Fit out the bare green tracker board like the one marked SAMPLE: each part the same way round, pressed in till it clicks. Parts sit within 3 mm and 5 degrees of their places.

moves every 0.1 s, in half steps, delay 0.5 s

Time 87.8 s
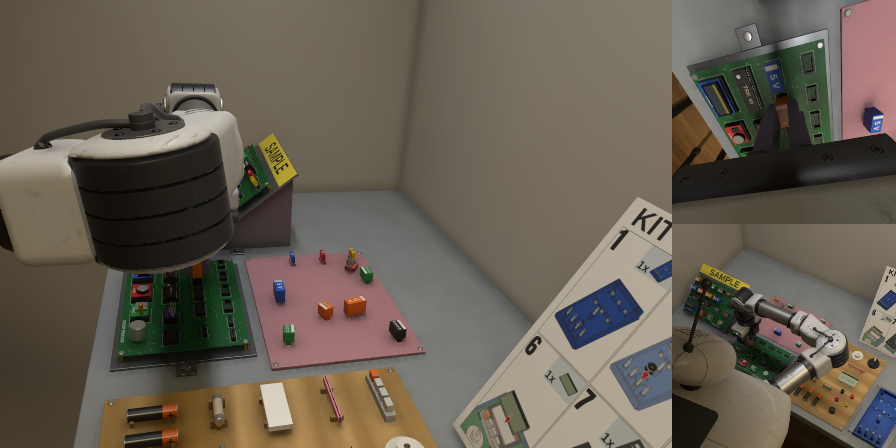C524 R456604425500600501597500525012e470538336

hold
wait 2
R500514500498500499500
R500494500
R500486500
R500480500
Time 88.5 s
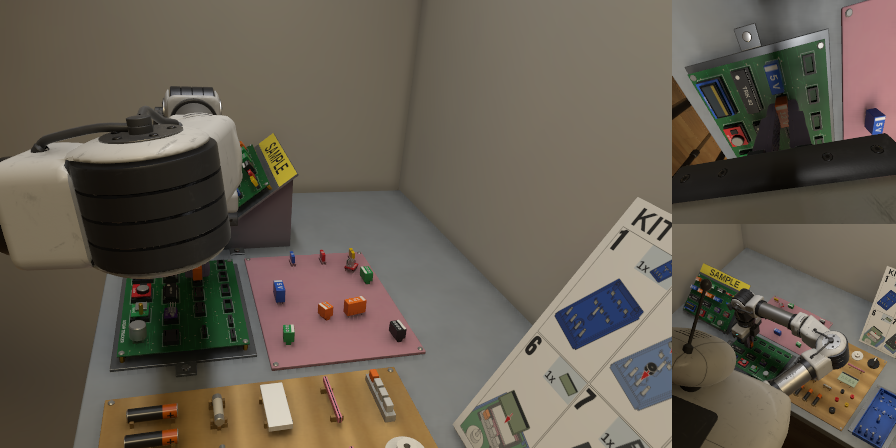C524 R456604425500600502597500525012e470539335

R499480502502500501500
R499484502504500500500
hold
hold
hold
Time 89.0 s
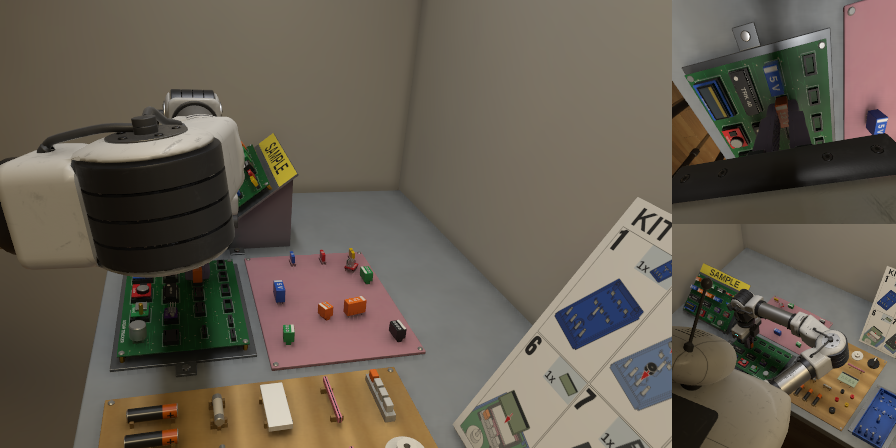C524 R456605425500600500597500525012e469538336

hold
hold
hold
R500502500
R500502500
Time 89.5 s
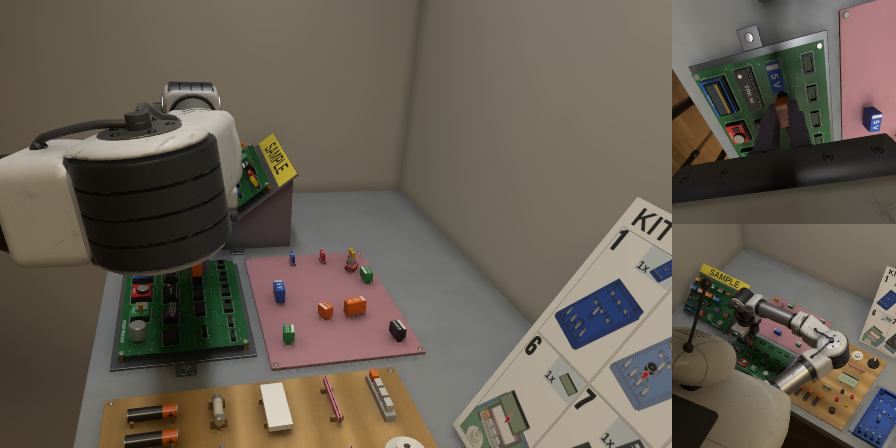C524 R456603425500600502597499525012e469538335

R500502500
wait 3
R500514500
R500526500502500501500
R500528500
R500534500
hold
R500536500
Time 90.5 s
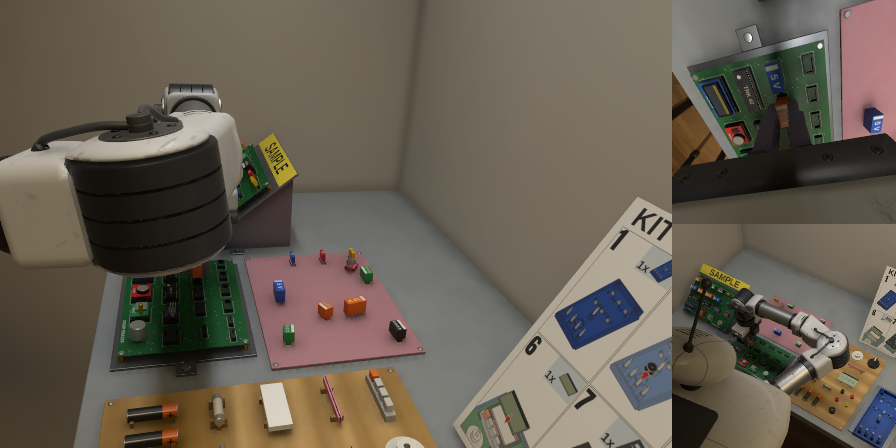C524 R456603425500600502597499525012e469538335

hold
hold
hold
hold
hold
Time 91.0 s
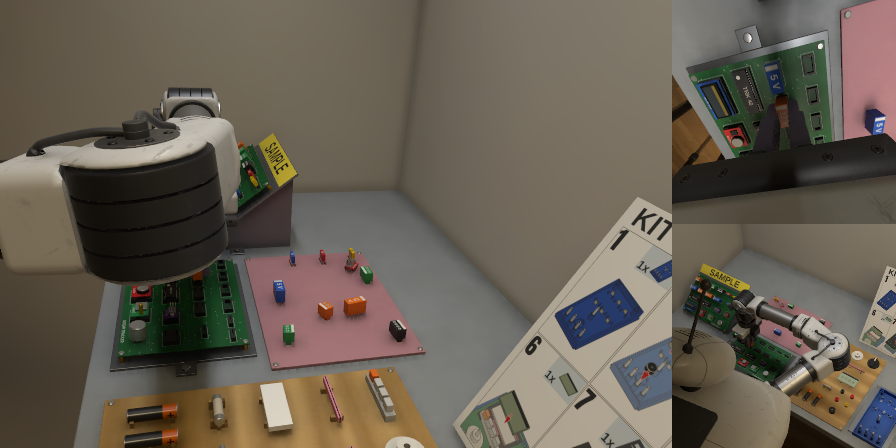C524 R456604425500600505597499525012e469539334

R500518500
R500504500
R500494500
R500488500
hold
R500494500
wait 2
R500478500
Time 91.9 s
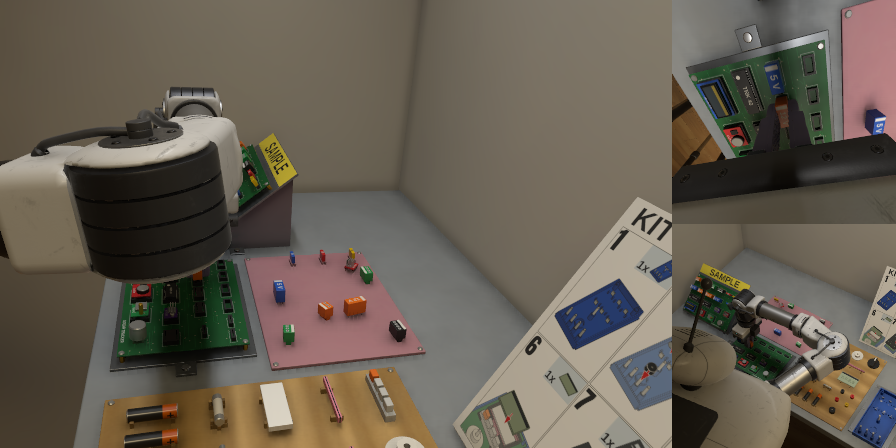C524 R456604425500600503597500525012e469538334

R502458501500502500500
R516462504500514500500
R533482510497532501500
R561494521497558501500
R583498529497580501500e503498525
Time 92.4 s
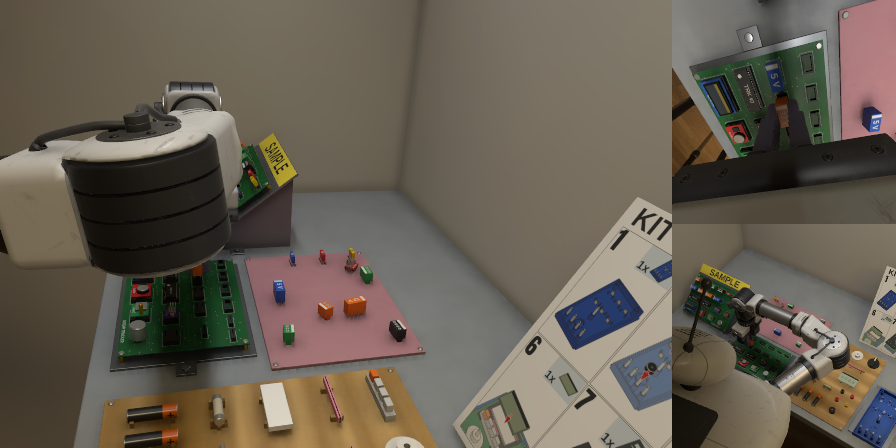C524 R456601425500600503597499525012e469537334

R597500532500592500500
R599502533500594500500
R599500533498594499500
R599500533498594499500
R599506533498596499500
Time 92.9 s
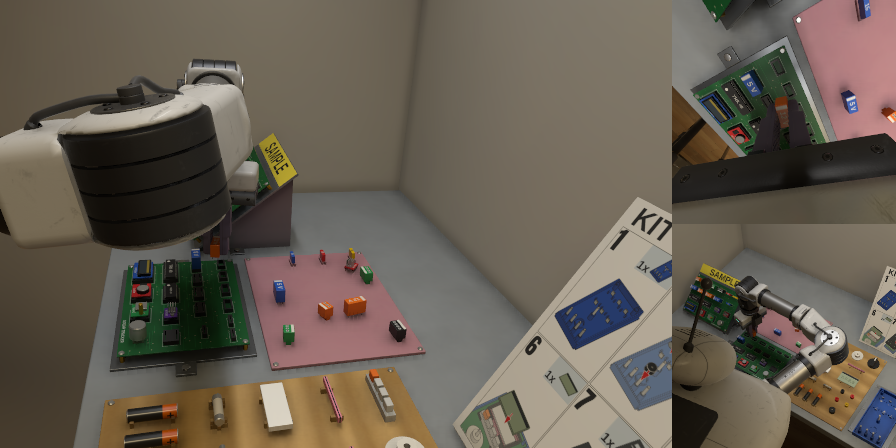C524 R467595429500600502599501487012e469534337

R595514531499592497500
R572526524499568497500
R544538514501542498500
R519544506501520498500
R507542503
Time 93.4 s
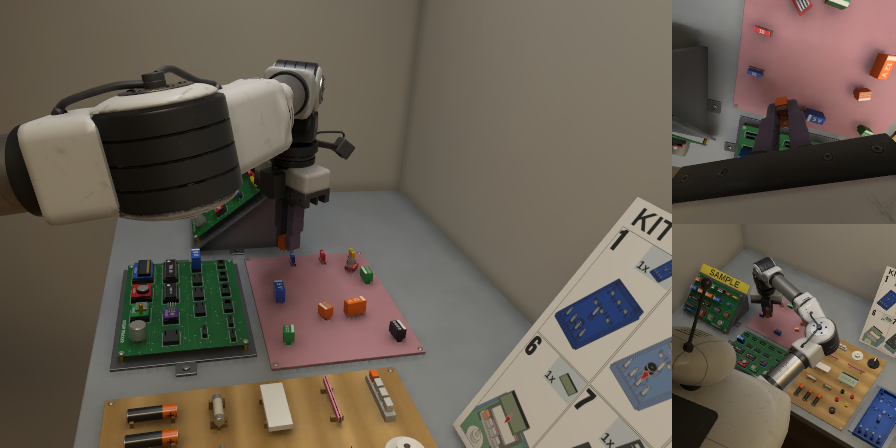C524 R492596437500600501557501418012e469534349

R499526502
R500510500
hold
hold
hold
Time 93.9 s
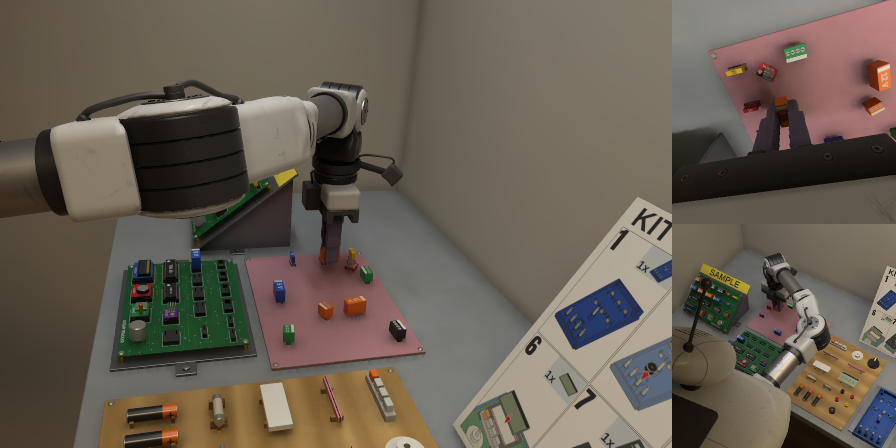C524 R503604440501600501524500403012e470538356

hold
hold
hold
R499498502
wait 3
R501506498
R501512498
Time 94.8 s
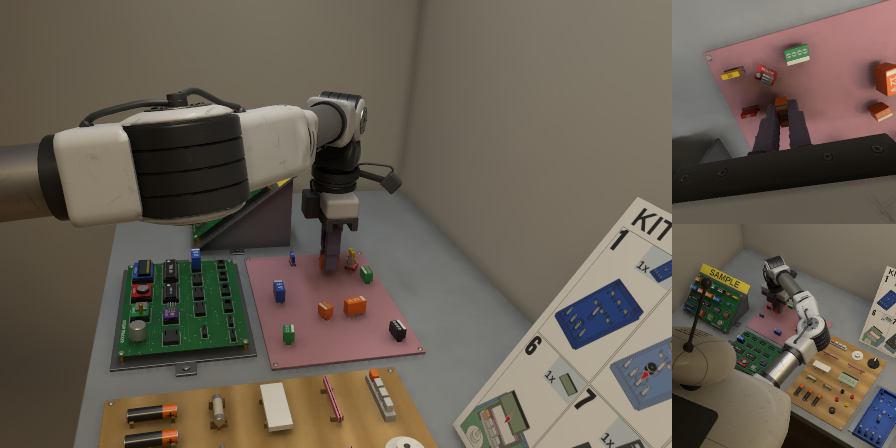C524 R503605440501600501524500403012e470539356

R500514500
R500512500
hold
hold
hold
R500500500500500500510
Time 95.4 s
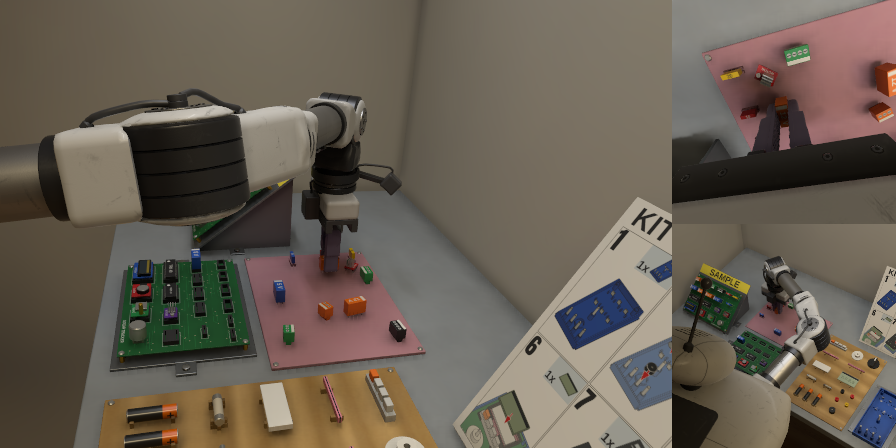C524 R503607440501600501524500403012e470540356

R500500500500500500508
hold
hold
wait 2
R500496500
R500490500
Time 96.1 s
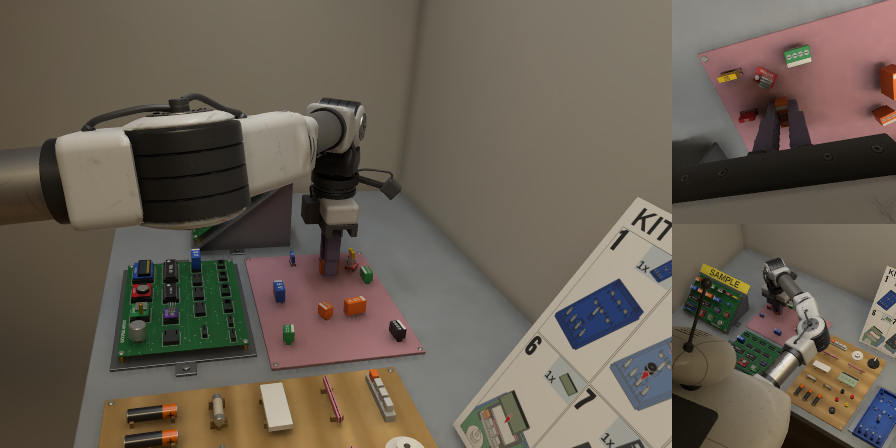C524 R503608440501600501524500403014e470540356

R500482500
R500476500
R500476500
R500482500
R500490500
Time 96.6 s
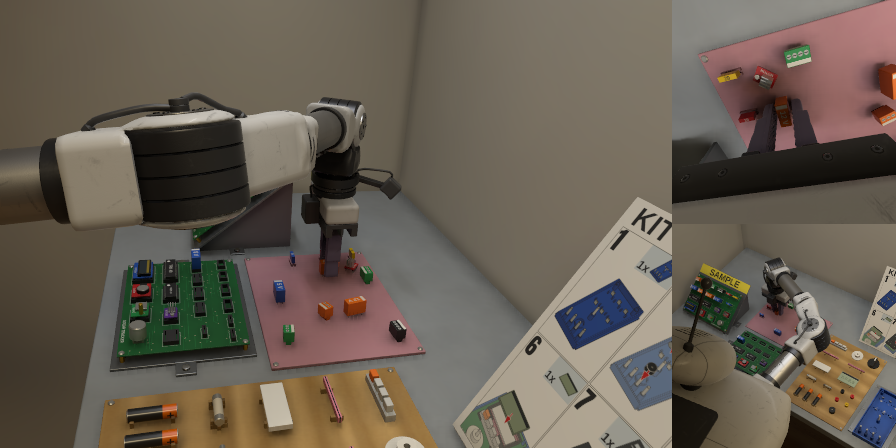C524 R503607440501600501524500403020e470540356

hold
hold
hold
R500510500
R500520500500502500500
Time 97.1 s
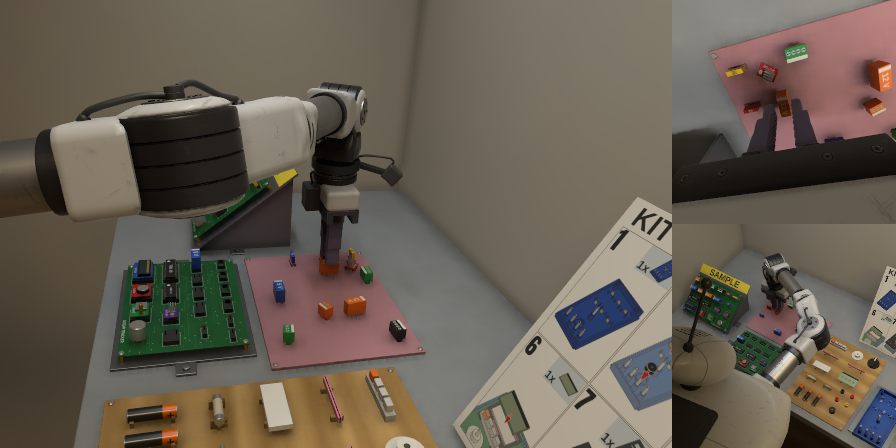C524 R503602440501600501524500403020e469537356

R500526500
R500524500
R500516500
R500510500
hold
hold
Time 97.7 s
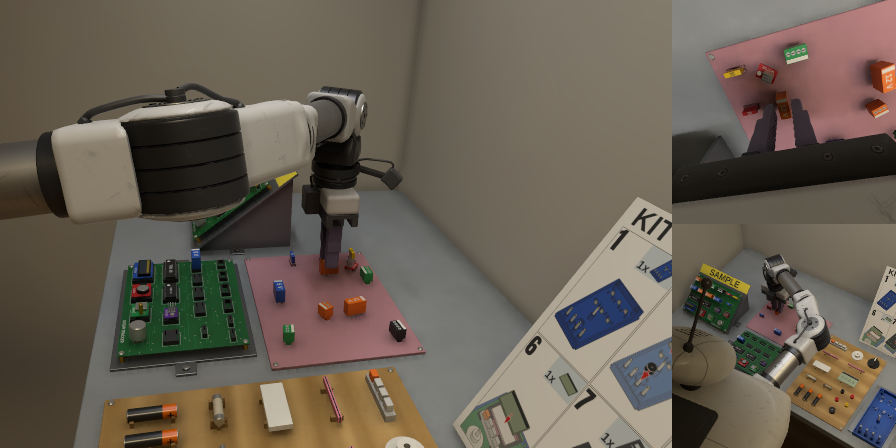C524 R503605440501600501523500403020e470539356

R500500500500500500480
hold
hold
hold
hold
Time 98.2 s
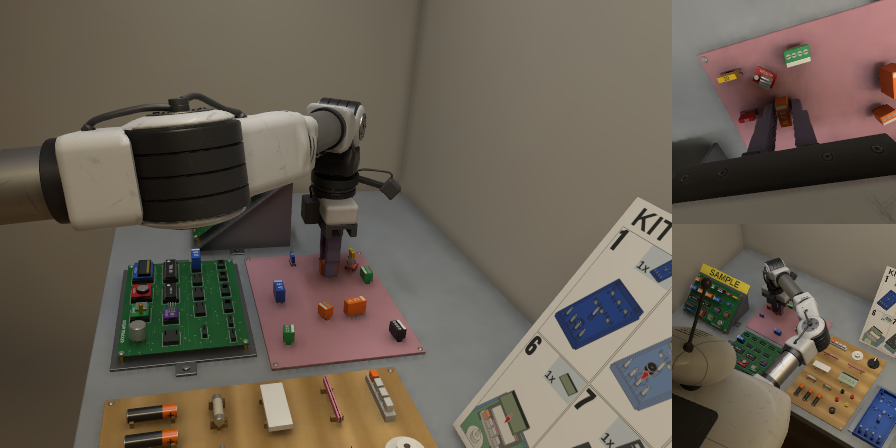C524 R503608440501600501523500403020e470540356

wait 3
R500470500
R498444499500498500500
R484438496500486500500
R465456490499468502500
R439472481499440502500
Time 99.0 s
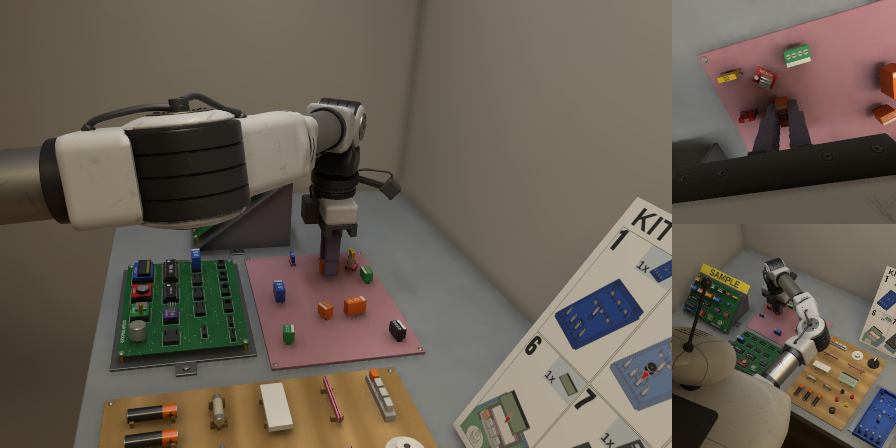C524 R503608440501600501523500403012e470540356

R416484473500420500500
R402494470500408500500
R400498469499404502500
R400500469499404502500
R400502469499404502500
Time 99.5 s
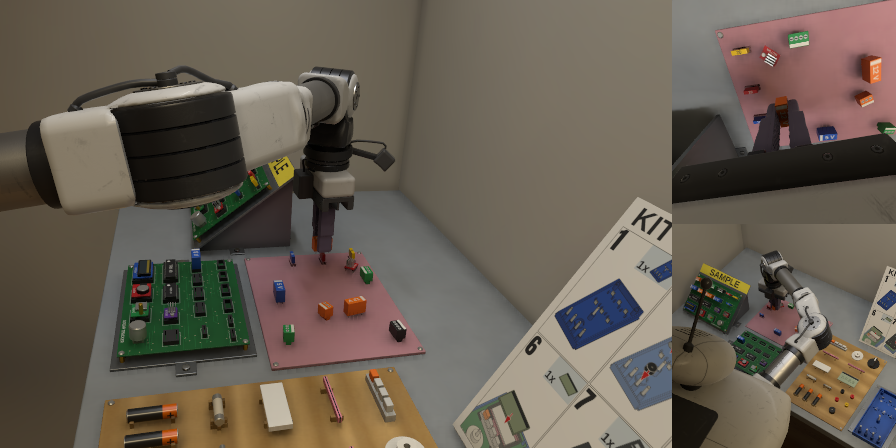C524 R496596438501600501544500410012e469534352

R400502469499404502500e501512468
R407502469499408502500e502516475
R428506476500430500500
R454510485500458500500
R478526495499480502500
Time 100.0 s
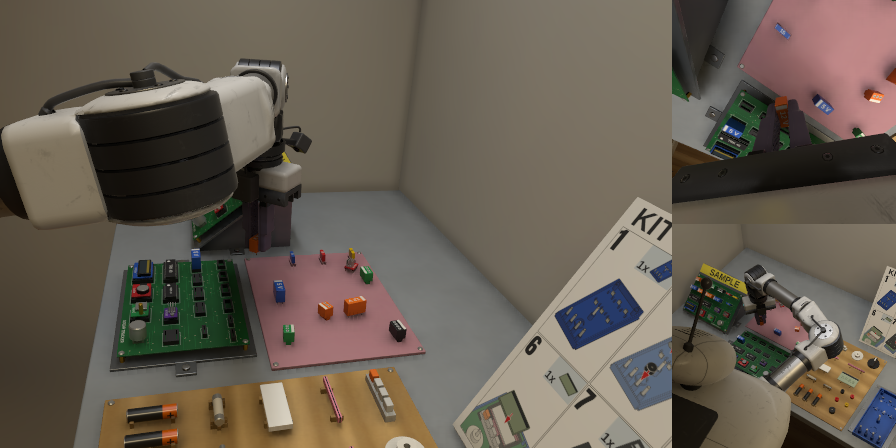C524 R471596431501600501596499472012e469532340

R494538498
R501534498
R500520494
R500510496
R501504498
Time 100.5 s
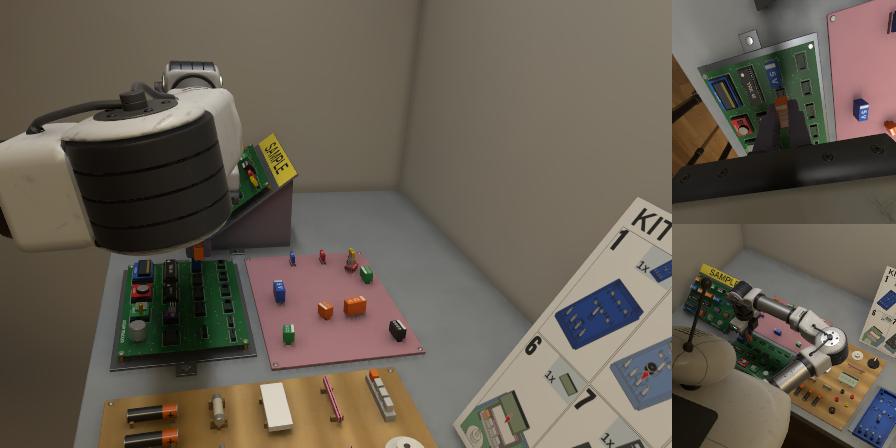C524 R455598426501600501597499525012e469535336

hold
hold
hold
R501512498
R501526498
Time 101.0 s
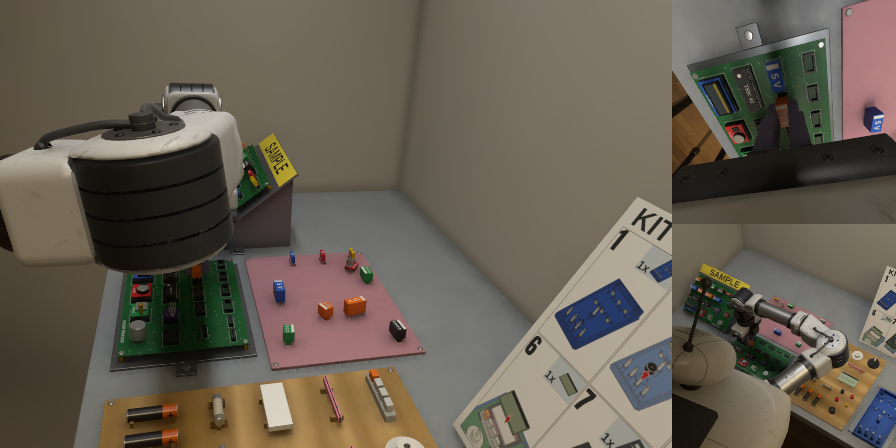C524 R455603425500600500597500525012e470538336

R500528500
R500530500
R500530500
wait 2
R500516500
R500508500
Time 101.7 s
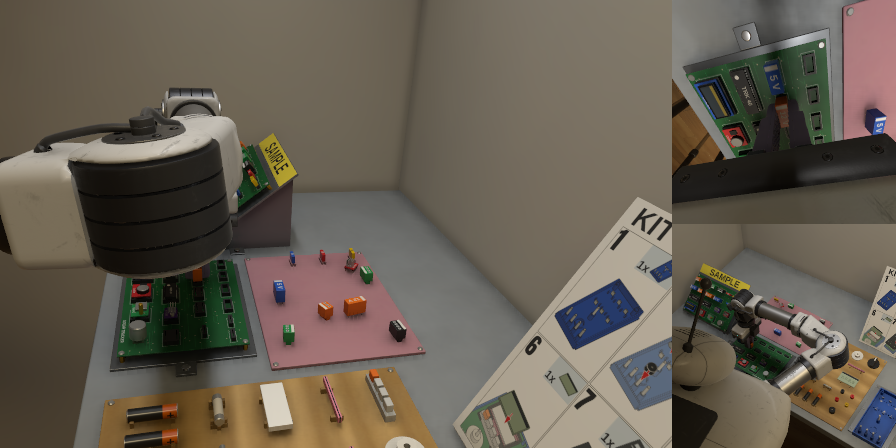C524 R456605425501600501597499525012e470539336

R500502500
R500498500
R500496500
hold
hold
R500496500500500500510
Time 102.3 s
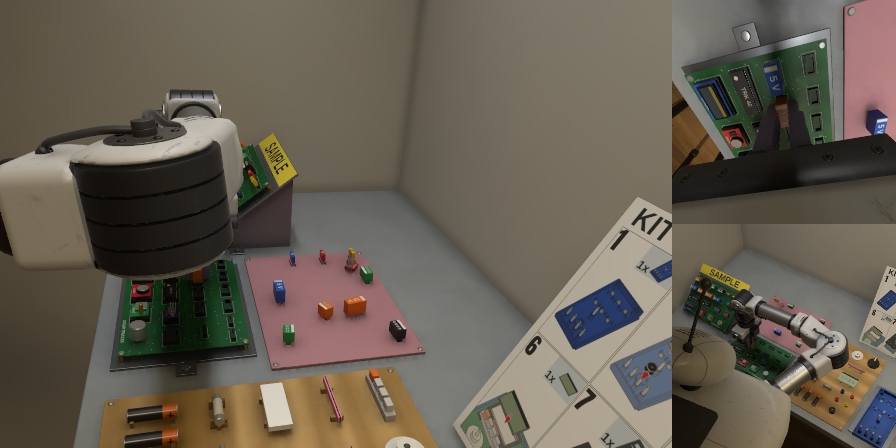C524 R456605425500600501597500525012e470539336

R500496500500500500506
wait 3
R500502500
R500488500
R500462500
R510452498500508500500
